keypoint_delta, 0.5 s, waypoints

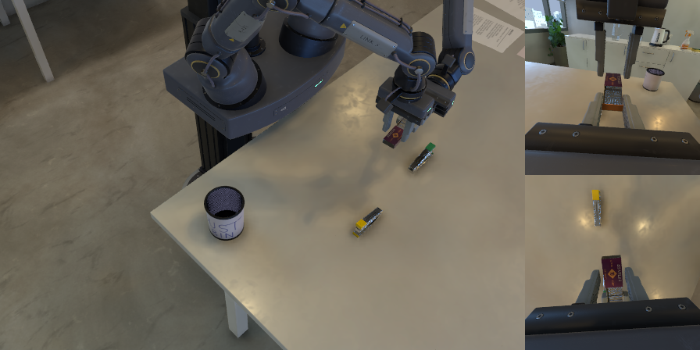R 303 948 854, 0 100 1, -77 0 63, 38. L 344 974 904, -62 18 -76, -77 -1 63, 29. Base. Camera 1923, 0 79 61, 100 0 0

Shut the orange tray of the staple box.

R500517499 L500498500505503497495503504 B500500500
